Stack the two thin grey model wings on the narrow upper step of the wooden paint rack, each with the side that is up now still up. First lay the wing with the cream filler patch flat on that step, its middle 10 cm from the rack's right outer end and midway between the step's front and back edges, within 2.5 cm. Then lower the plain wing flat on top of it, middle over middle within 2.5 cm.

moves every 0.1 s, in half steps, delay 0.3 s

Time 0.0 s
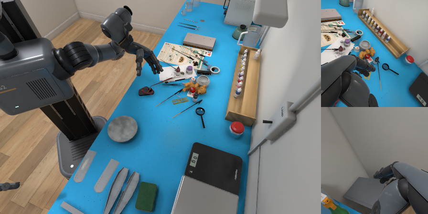C554 R394629265585551488484504401096t517487622i529606624m506607625r482607621e272630299 L487630392527561425429460442096t517513622i529394624m506393625r482393621e435659467

hold
R500496500 L500494500
R500484500e500484500 L500482500e500484500
R500466500e500466500 L500468500e496468499
R500454500e500454500 L500456500e500456500
R498448501e501452497 L500446500e511448501
R500448500e502454499 L500448500e509450501
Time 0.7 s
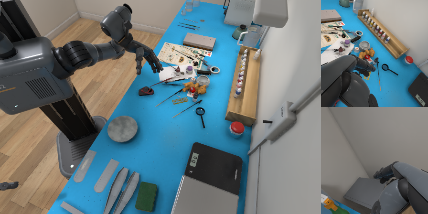C554 R394626265585552488484504401096t517487622i529606624m506607625r482607621e272629299 L487627392527561425429460442096t517513622i529394624m506393625r482393621e436657467

R500454500e502456499 L500456500e503456501
R500462500e500462500 L500462500e498462501
R500460500e500460500 L500460500e498462501
R500460500e500460500 L498460501e497462499
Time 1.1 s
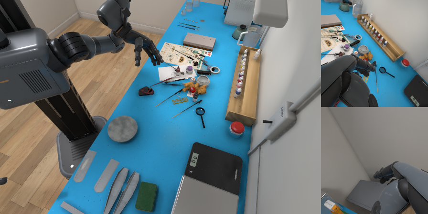C554 R394615265585552488484504401096t517487622i529606624m506607625r482607621e272619298 L487617392527561425429460442096t517513622i529394624m506393625r482393621e437646467

R500466500e498462501 L500468500e491466499
R501480502e497472503 L500482500e487478500
hold
L500498500
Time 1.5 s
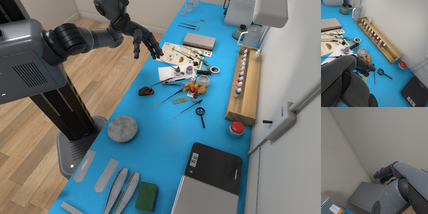C554 R393607265585552488484504401096t517487622i529606624m506607625r482607621e272610298 L487608392527561425429460442096t517513622i529394624m506393625r482393621e437638467

R499500498
hold
hold
Lm500501500
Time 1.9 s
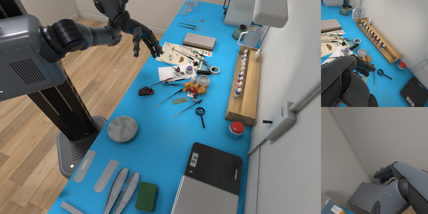C554 R394605266585552488484504401096t517487622i529606624m506607625r482607621e272606299 L486607392527561425429460442096t517513622i529394624m506393625r482393621e435635467

Lm500515500r501508501
Lm500547486r503537497
Li500501500m500555466r505562472
Lm500541454r504554453
Lm500518465r501527452
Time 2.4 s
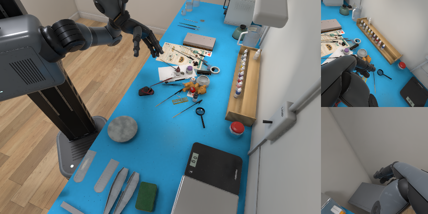C554 R393605265585552488484504401096t517487622i529606624m506607625r482607621e272606299 L487607392527561425429460442096t517513622i529394624m506403625r483399622e435635467

hold
hold
Lr500500497
R496500501
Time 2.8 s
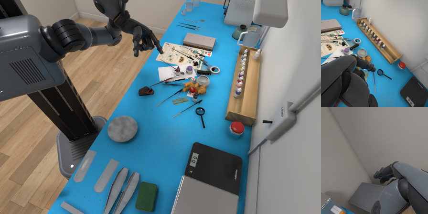C554 R393605265585552488484504401096t517487622i529606624m506607625r482607621e272606299 L487607392527561425429460442071t517513622i529395624m506455578r487460573e435635467

R489500499
R478500499
R466500499
R453498499
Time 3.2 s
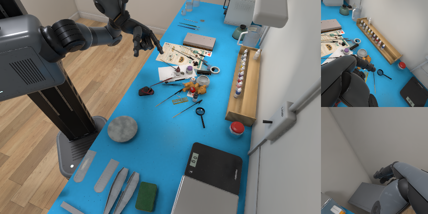C554 R393605265585552488484504401096t517487622i529606624m506607625r482607621e272606299 L487607392527561425429460442071t517513622i529395624m506457575r487460567e435635467

R442498498
R434500497
R429500496
R438500497
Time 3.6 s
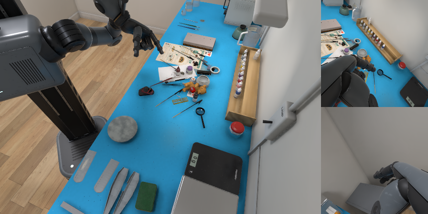C554 R385605265585552488484504401096t517487622i529606623m506607625r482607621e264603304 L487607392527561425429460442071t517513622i529395624m506457575r487460567e435635467

R455500498
R468500498e478444549
R470500497e483462544
R470500499e481504532
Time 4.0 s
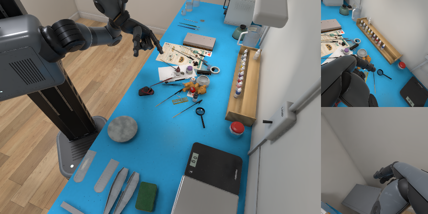C554 R371605265585551488484504401096t517487622i529606623m506607625r482607621e251592319 L486606392527561425429460442071t517513622i529395624m506457575r487460567e435635467

R464500499
R459500497
R469500495
R485500499
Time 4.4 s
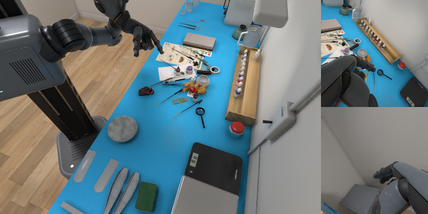C554 R364605265585552488484504401096t517487622i529606623m506607625r482607621e247585328 L487607392527561425429460442071t517513622i529395624m506457575r487460567e435635467

R496500499
hold
hold
hold
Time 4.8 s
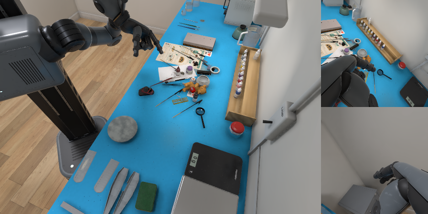C554 R358605264585552488484504401096t517487622i529606623m506607625r482607621e243597332 L486606392527561425429460442071t517513622i529395624m506457575r487460567e435635467

hold
L499502498
L499504492497502503500
L499506484495506504500e511510488
L498510475496508506500e516516484
R500500500 L496514468494510506500e518516477
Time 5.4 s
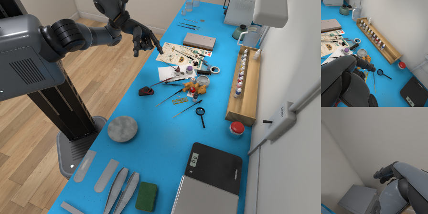C554 R359605264585552488484504401096t517487622i529606623m506607625r482607621e243597332 L486607391527561425429460442071t517513622i529395624m506457575r487460567e435635467

L493514458490512509500e520518477
L491516453489514510500e522520470
L488516445489516512500e527524466
L483516436489518512500e533524460
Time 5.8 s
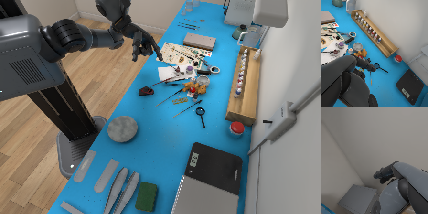C554 R359605264585552488484504401096t517487622i529606623m506607625r482607621e243597332 L485609385519558421427454449071t517513622i529395624m506457575r487460567e438638464

L477516430490520514500e535524453
L470514423488522515500e534526449
L465510419488526515500e534524443
L457508413490528514500e537522435
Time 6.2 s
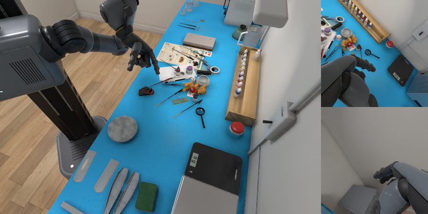C554 R358605264585552488484504401096t517487622i529606623m506607625r482607621e243597332 L481612372503552415426444463071t517513622i529395624m506457575r487460567e444643456

L447504410492530513500e540518430
L438500409492532513500e541516425
L428498410493534511500e539512422
L418494411495536510500e538506416
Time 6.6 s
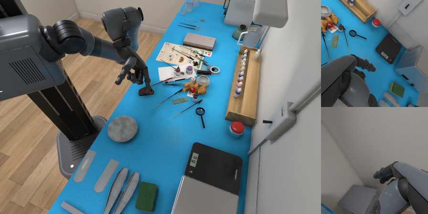C554 R359605264585552488484504401096t517487622i529606623m506607625r482607621e243597332 L472614354481545413428433482071t517513622i529395624m506457575r487460567e452648444

L409492414496538508500e536500412
L403492423499538504500e534492411
L396492429501538502500e531486408
L391492437504538501500e530478406
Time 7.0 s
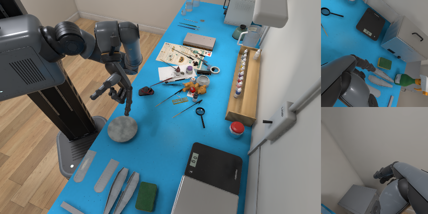C554 R359605264585552488484504401096t517487622i529606623m506607625r482607621e243597332 L454613335455538419432427503071t517513622i529395624m506457575r487460567e461650426

L388496448505538496500e527472409
L388500459508536493500e523464410
L388506467509534489500e519458412
L393512476510532486500e514452415
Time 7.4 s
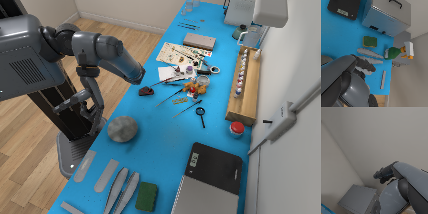C554 R359605264585552488484504401096t517487622i529606623m506607625r482607621e243597332 L431612320434540436436426521071t517513622i529395624m506457575r487460567e468646406

L401520486513530481500e513446420
L411526493514526479500e509440425
L423534498513522477500e505436433
L435540502512520473500e503434438
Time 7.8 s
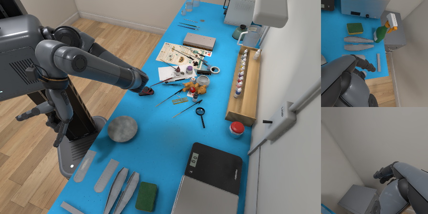C554 R359605264585552488484504401096t517487622i529606623m506607625r482607621e243597332 L407615315425550457435431531071t517513622i529395624m506457575r487460567e472637387

L447544507511518471500e500430443
L463546508513512470500e498428450
L477548508513508468500e496426455
L492548507510506467500e496428463
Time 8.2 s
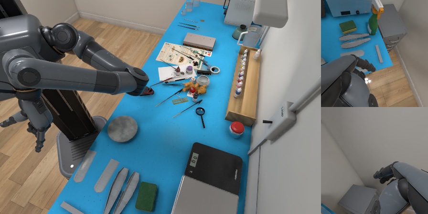C554 R358605264585552488484504401096t517487622i529606623m506607625r482607621e243597332 L391623316431568474428441536071t517513622i529395624m506457575r487460567e473623371

L504546507508504468500e490428470
L516542505508500468500e492432475
L526538502506498468500e489434478
L534534501505496469500e486436484
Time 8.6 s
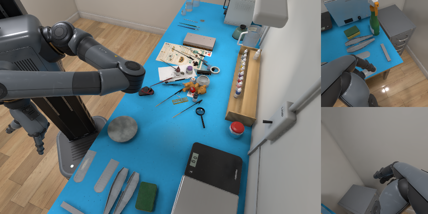C554 R358605264585552488484504401096t517487622i529606623m506607625r482607621e243597332 L387635318449585484417457536071t517513622i529395624m506457575r487460567e472607361

Re499504498 L540530499503494470500e485434488
L546526498503492472500e487442492
L547518497501492472500e488446496
L548512499500492475500e487448498
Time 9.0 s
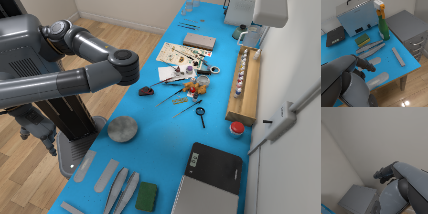C554 R358605264585552488484504401096t517487622i529606623m506607625r482607621e243597332 L394643318471595487409476533071t517513622i529395624m506457575r487460567e470593357

L548510499501490477500e489454499
L546506498499490479500e489462499
L541504497500492481500e490462501
L537500498499492485500e491468503
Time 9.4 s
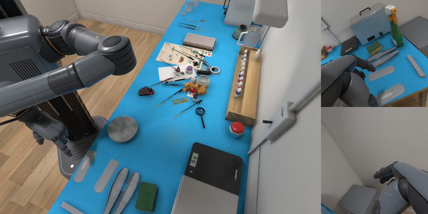C554 R358605264585552488484504401096t517487622i529606623m506607625r482607621e243598332 L405648317491599486404495527071t517513622i529395624m506457575r487460567e467581356

L534498499500492487500e493474504
L529498499498494488500e492480503
L523498499499496490500e494484502
L515498499e494486502
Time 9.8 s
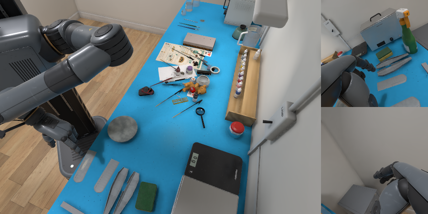C554 R358605264585552488484504401096t517487622i529606623m506607625r482607621e243598332 L415648317504599486402507521071t517513622i529395624m506457575r487460567e465573356

L506500500499498498500e498494501
L503500501
hold
hold
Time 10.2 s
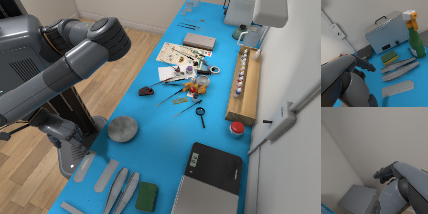C554 R358605264585552488484504401096t517487622i529606623m506607625r482607621e243598332 L419648317510598485402513518071t517513622i529395624m506457575r487460567e464569357

L500500500
R500510500e500510500 L500510500e499510498
R500526500e500526500 L500526500e499526498
R500542500e500538500 L500542500e499540496
R500548500e499540503 L500548500e499542496
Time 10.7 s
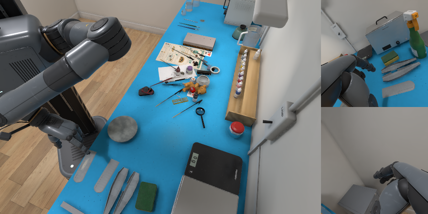C554 R358605264585552488484504401096t517487622i529606623m506607625r482607621e243598332 L419648317510598485402513517071t517513622i529395624m506457575r487460567e464569357

R500542500e500538500 L500542500e499540498
R500536500e500536500 L500536500e500536500
R501534502e500536500 L500534500e500536500
R500528500e500532500 L500528500e499532503
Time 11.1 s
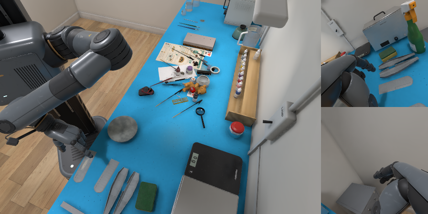C554 R358615264585552488484504401096t517487622i529606623m506607625r482607621e243605332 L419658317510598485402513517071t517513622i529395624m506457575r487460567e464576356

R500516500e501524497 L500516500e500524506
hold
hold
hold
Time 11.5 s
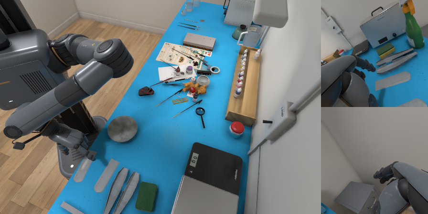C554 R358621264585552488484504401096t517487622i529606623m506607625r482607621e243613332 L419664316510598485402513517071t517513622i529395624m506457575r487460567e464584356

hold
L496518501503500503500t500498500i499504501e494496494
L491534503504500507500t500493502i499512502e490498489
L485550505504500513500t500488502i499516499e494512487
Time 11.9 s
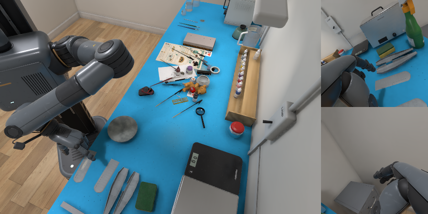C554 R358621264585552488484504401096t517487622i529606623m506607625r482607621e243614332 L419664317510598485402513517071t517513622i529395624m506457575r487460567e464585357

L481562506506500517500t500486501i499513496
L481566506506500517500i499511489
L485560505505500515500i499511486
L487546504504502511500t500497495i500504493
